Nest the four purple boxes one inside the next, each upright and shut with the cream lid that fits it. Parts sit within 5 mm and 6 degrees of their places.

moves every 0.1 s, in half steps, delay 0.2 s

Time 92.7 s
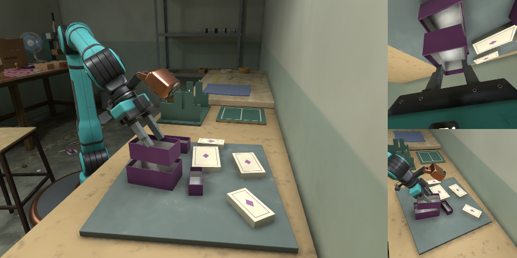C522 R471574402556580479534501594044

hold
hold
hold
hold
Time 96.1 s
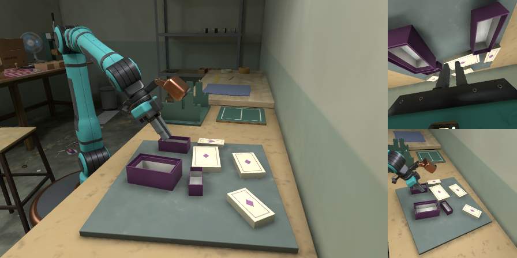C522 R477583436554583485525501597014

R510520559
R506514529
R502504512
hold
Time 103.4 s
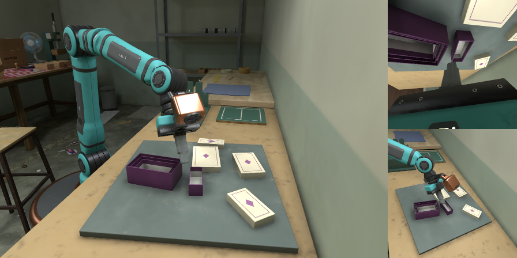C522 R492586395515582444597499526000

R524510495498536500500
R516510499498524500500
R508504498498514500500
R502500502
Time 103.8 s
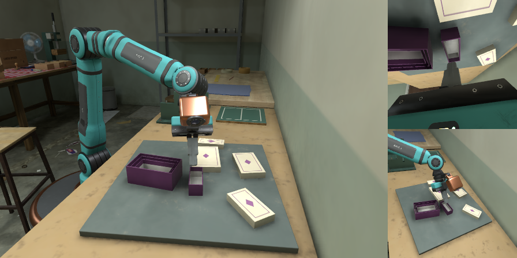C522 R497587394501581442600500501000

hold
R498498502
hold
hold
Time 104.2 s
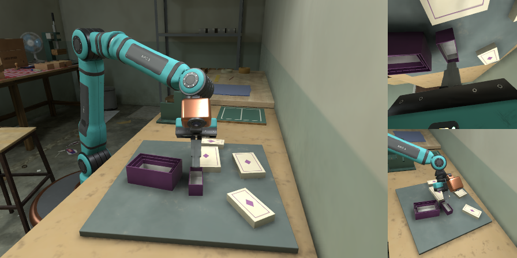C522 R498588394498581441600500497000

hold
R498514502
R498532502
R498544502
R498542502
R498526502
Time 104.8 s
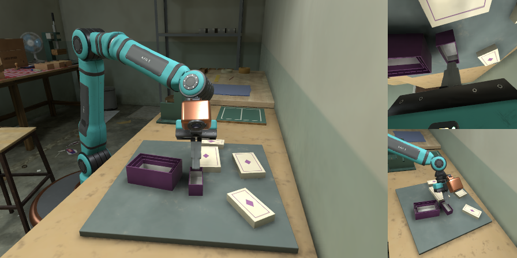C522 R498591394498581441600500497000

R498510502500500500515
hold
hold
hold
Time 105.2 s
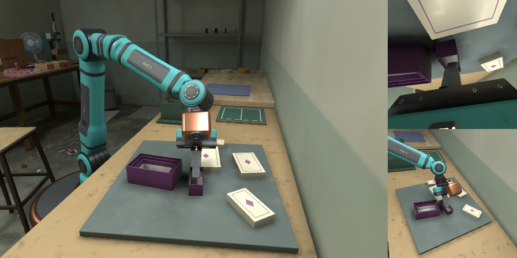C522 R498596394498581441600500497012

R498494502500500500506
R498476502
R496452503500498500500
R493418504500492500500
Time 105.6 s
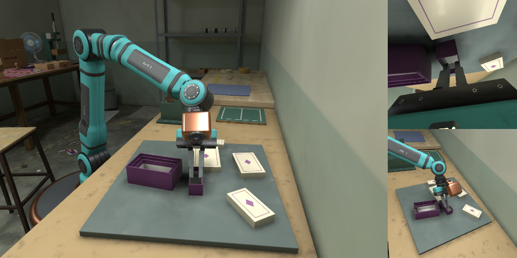C522 R498595394498581441600500497014

R487396505500484500500
R479406506500472500500
R469432510500460500500
R464460511500454500500
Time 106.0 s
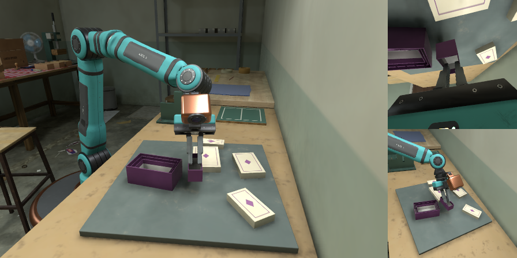C522 R496581394503581442600500505014

R464478511500450498500
R464488511500450498500
R462494514500450498500
R462496514500450500500
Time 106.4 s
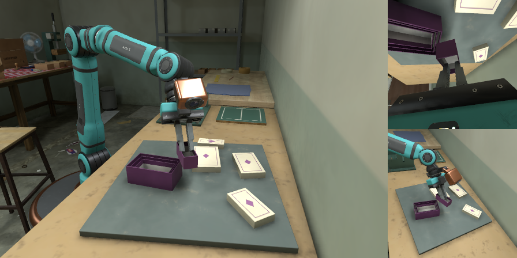C522 R491577396519581445595500533014

R462496516500450500500
R462498514500450500500
R462498516500450498500
R460500516500450498500
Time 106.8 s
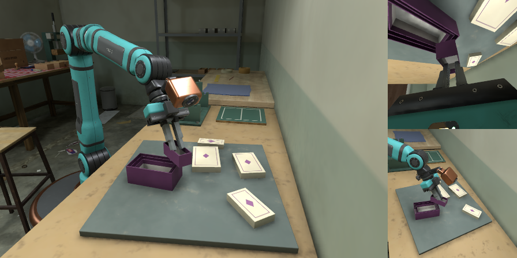C522 R485576398534581453581501558014

R460498516500450498500
R458498517500448500500
R460500516500448500500
R460502516500450500500
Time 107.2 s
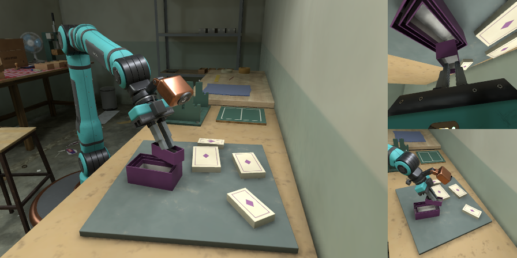C522 R478577400546581464561500579014

R460506516500452500500
R466512515500460500500
R474514511500468500500
R485512507
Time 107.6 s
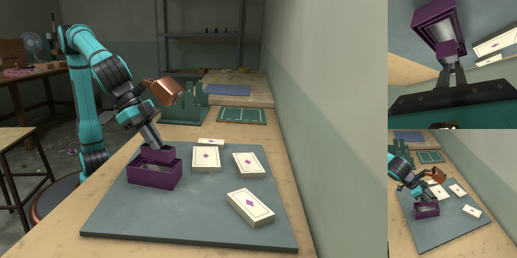C522 R472578403554581478536501593014

hold
R496500503
hold
hold
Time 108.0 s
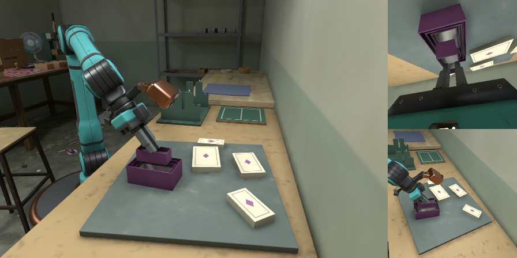C522 R470580403556581483529500596014

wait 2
R498516502502500498500
R498536502
R498560502
R498568502
R498562502
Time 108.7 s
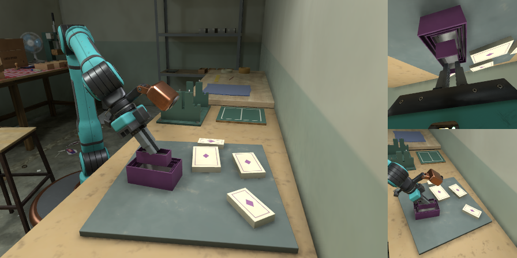C522 R470584403557581483529499596014

R498544502
R498524502
hold
hold
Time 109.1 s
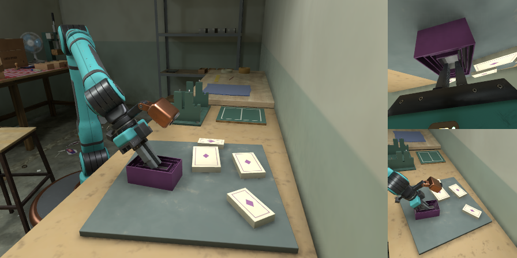C522 R470594403557581483529499596014

hold
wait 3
R498496502500500500493
hold
R498498502500500500497
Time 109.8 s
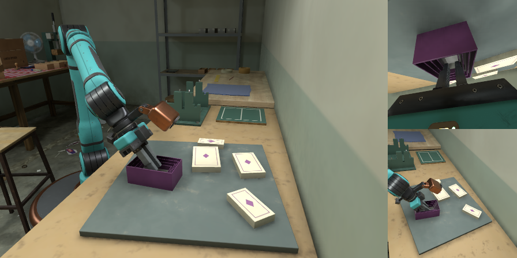C522 R470595403557581483529499596014

hold
R498486502500500500506
R498466502
R507446515
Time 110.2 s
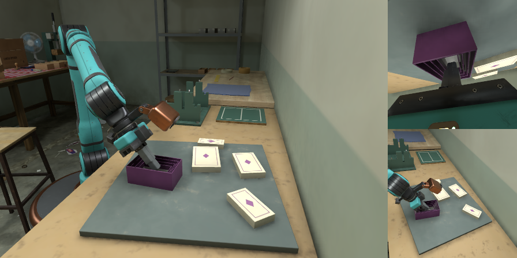C522 R470595403556581484529499596000

R526436536500498500500
R548446564500496500500
R567470588500494500500
R580492604500494500540
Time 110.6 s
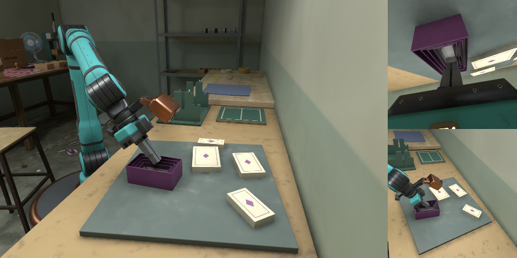C522 R473587406556581484529499596002

R585504609500494500540
R586508611500494500540
R586508613500494502531
R586506613500494500500
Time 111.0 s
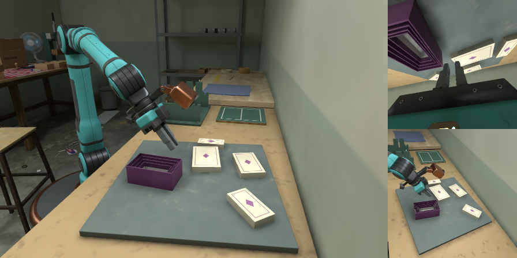C522 R486585423556581486525500597036

R586508613500492500500
R586508613500492500500
R586510613
R575514599500494500500
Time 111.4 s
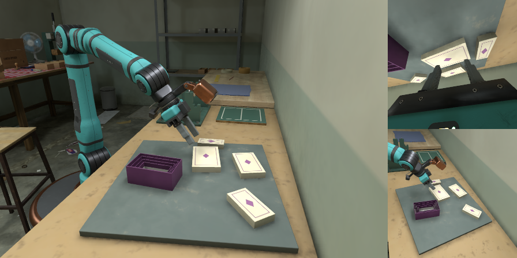C522 R501587442556582487522500598056

R556522574
R533524544
R515516522502498500500
hold
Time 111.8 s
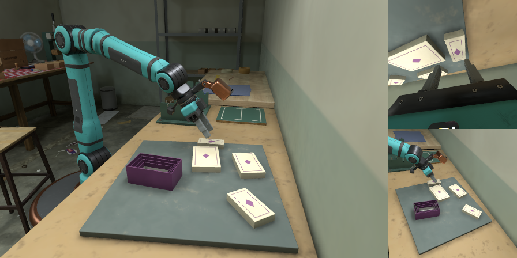C522 R513590457556582488519501598056

hold
hold
hold
hold
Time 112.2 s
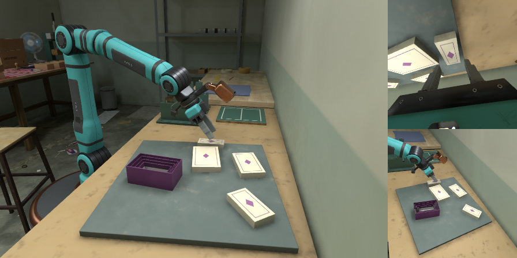C522 R514592458556582490518500598056

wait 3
R500510502
R500522502
R500532502
R498532502
hold
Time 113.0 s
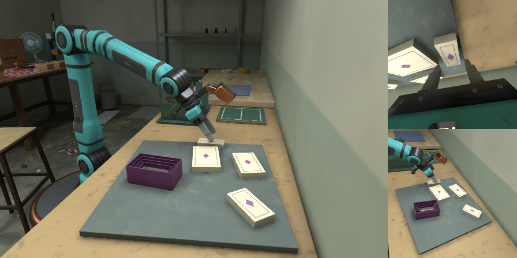C522 R514595458556582490519500598056

hold
R498500500
hold
R498498500500500500497
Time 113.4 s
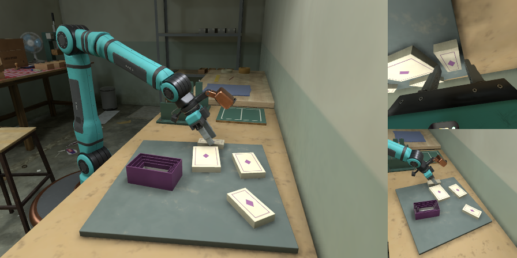C522 R514598458556582490518500598056

R498498502500500500496
R498498502500500500497
hold
R498498500500500500497
hold
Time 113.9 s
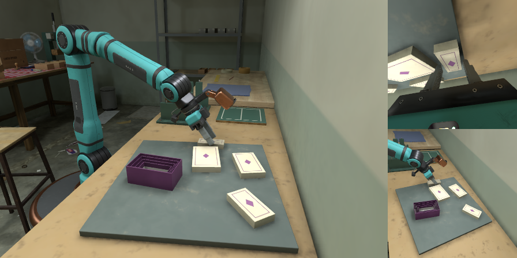C522 R514598458556582490518500598050

R498496500500500500497
R498496502
R498496502500500500497
hold
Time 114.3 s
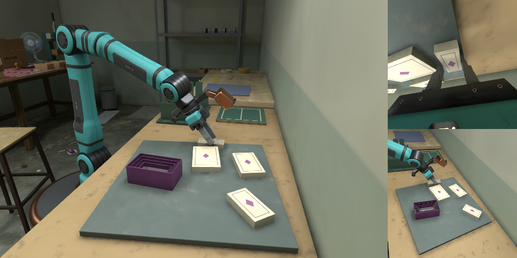C522 R514598458556582490518500598044

R498498502500500500497
hold
R498488500
R495470497500500500496
R484448481500502500509
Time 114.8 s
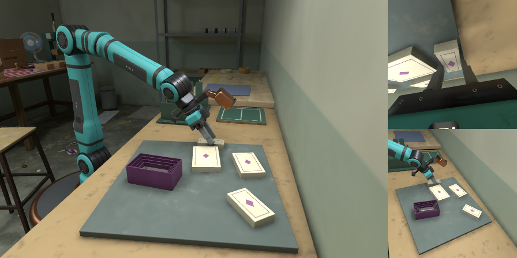C522 R514598459556583490518500598041

R463432459
R444432434500504500500
R428446415498504500509
R419462402498506500500
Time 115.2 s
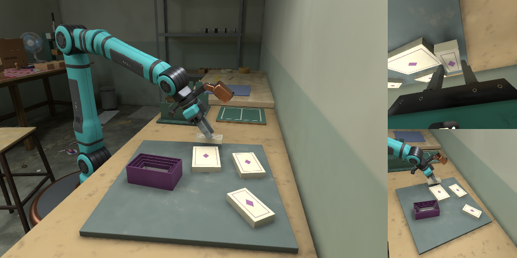C522 R510588453556582489519499598041

R416474397498506500500
R413480395500508500500
R413482395
R413484395498506500500
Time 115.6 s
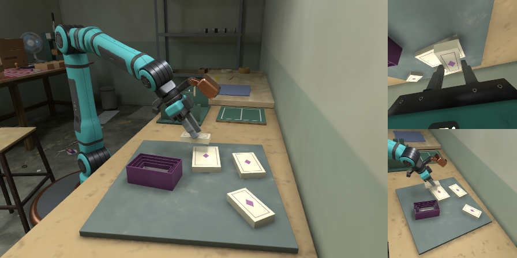C522 R496583436555582488522500597041

R413484393498506500500
R413484395498508500500
R414488397
R424496409498506502500
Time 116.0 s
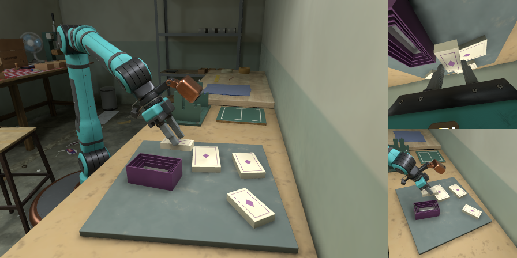C522 R482581418555582486526500597041

R441506428
R462510455498504500500
R479506478
R491502494500502500500
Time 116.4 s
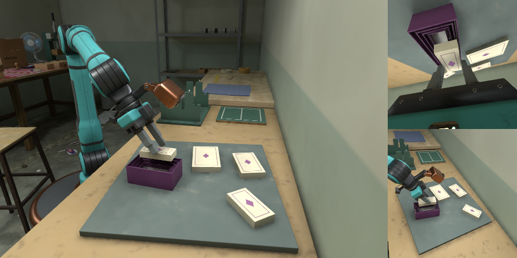C522 R471581404554582484528500596041

hold
hold
hold
hold
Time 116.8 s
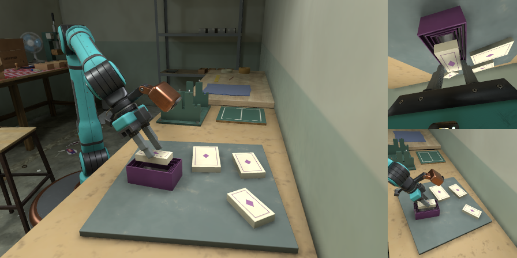C522 R470582403554582484529500596041

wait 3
R498512500
R498524500
R498532500
R498526502
R498520502
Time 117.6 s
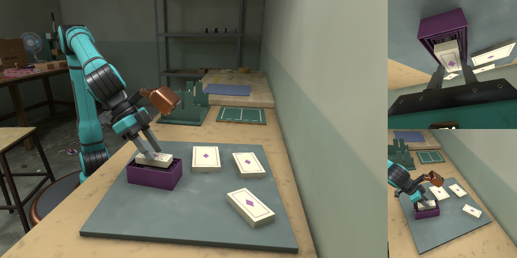C522 R470585403554582484529500596041

R498516502
hold
hold
R498498502
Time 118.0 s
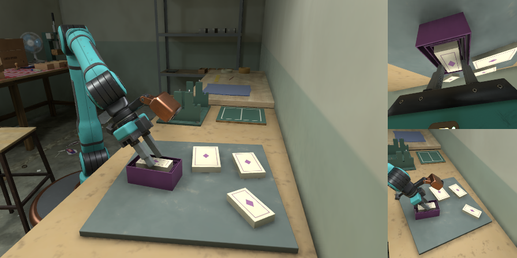C522 R470589403554582484529500596041

hold
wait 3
R498498502500500500510
R498498502500500500509
hold
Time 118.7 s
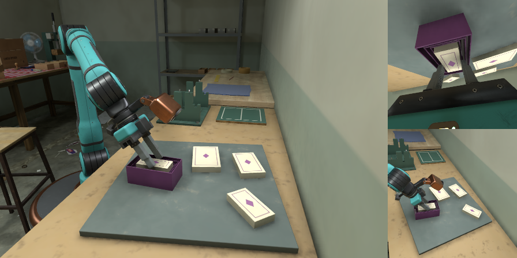C522 R470589403554582484529500596051

hold
R502488500
R507474496500504500500
R527464484500512498500
R559464468500524498500
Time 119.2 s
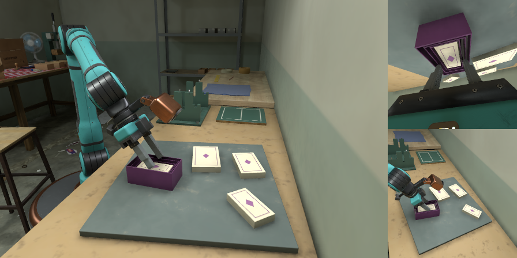C522 R471588403554583484529500596050

R586474452499534496521
R605488442499540496500
R610500439497542496500
R612506438497544496500
